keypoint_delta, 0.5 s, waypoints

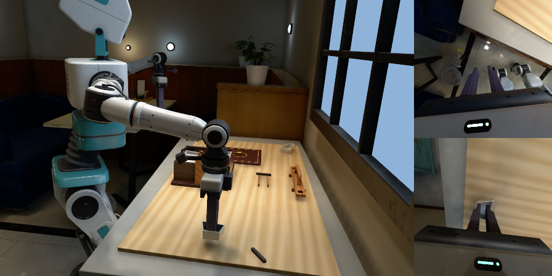R 29 462 752, 0 100 0, 17 0 99, 15. L -245 336 1756, 0 100 0, 40 0 -92, 28. Base. Camera 519, 1 27 96, 100 -4 0

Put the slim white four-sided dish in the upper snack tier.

R494452606498500492501500508 B500500500
